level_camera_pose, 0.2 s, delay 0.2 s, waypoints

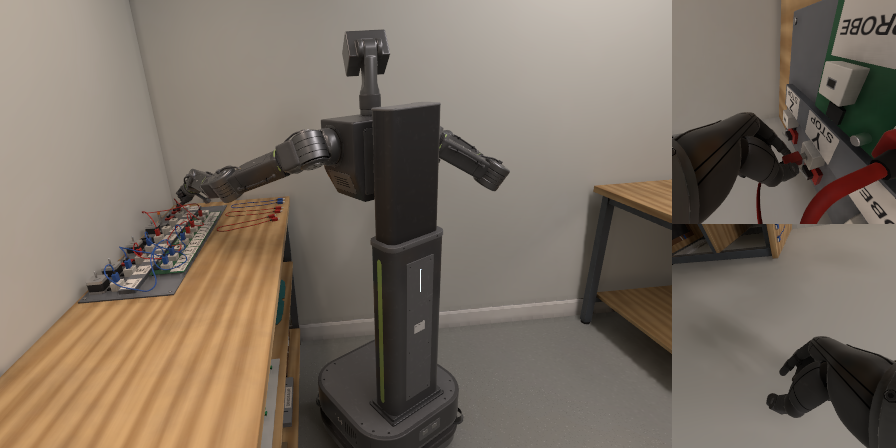R 342 389 1758, 14 68 72, -95 -12 30, 17, tips 13 19 104, 13 60 105, 5 36 62, -8 34 55, -18 33 50. L -670 470 1539, -74 67 -7, 9 0 -100, 4, tips 13 -27 104, 13 -50 105, 6 -37 56, -8 -35 50, -18 -34 46. Base. Camera 526, -2 36 93, 100 6 0
R585597690514568572405488530017t500500500i500500500m500500500r500500500l500500500 L332617635426567493509500400004t500500500i500500500m500500500r500500500l500500500 B500500500

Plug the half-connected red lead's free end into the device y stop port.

R585597689514568572405488530016r500499499l501500499 L332617635426567493509499400001t501490497i502510496m500500497r500499497l500499498
